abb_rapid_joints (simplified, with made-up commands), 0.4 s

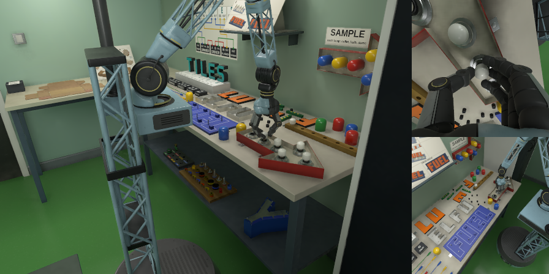R joints 19 37 16 128 -31 19 -133, 556 -44 78, 0 0 -100, -92 39 0, 25, tips 0 -22 174, 30 12 175, 0 26 178, -30 13 175. Torso joints 700. Camera -162 -1074 630, 34 84 -42, 92 -39 -4
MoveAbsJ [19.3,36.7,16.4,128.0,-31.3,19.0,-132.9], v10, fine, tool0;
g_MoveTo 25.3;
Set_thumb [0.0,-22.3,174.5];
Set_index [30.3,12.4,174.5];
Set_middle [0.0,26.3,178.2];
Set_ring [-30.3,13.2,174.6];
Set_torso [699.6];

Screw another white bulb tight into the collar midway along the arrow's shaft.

MoveAbsJ [10.1,35.5,5.8,128.3,-11.8,16.8,-104.4], v150, fine, tool0;
g_MoveTo 10.6;
Set_thumb [0.0,-3.2,166.5];
Set_index [30.3,10.6,174.1];
Set_middle [0.0,7.7,172.6];
Set_ring [-30.3,11.3,174.2];
